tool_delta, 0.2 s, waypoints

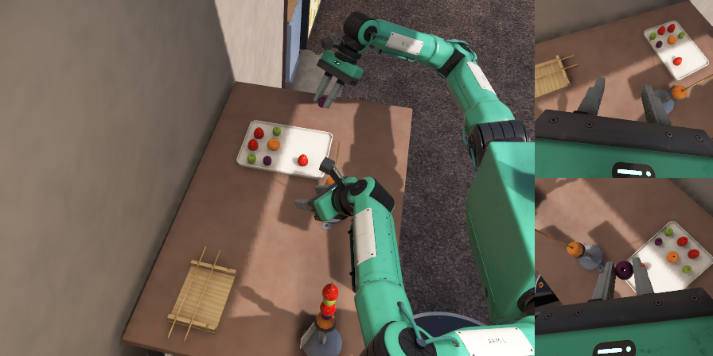R 150 962 1128, -43 80 -41, -68 0 73, 25. L 99 969 799, -50 65 57, 75 0 66, 53. Base. Camera 1228, 0 75 66, 100 0 0

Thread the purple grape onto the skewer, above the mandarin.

R532458481506500492499 L500500500 B500500500
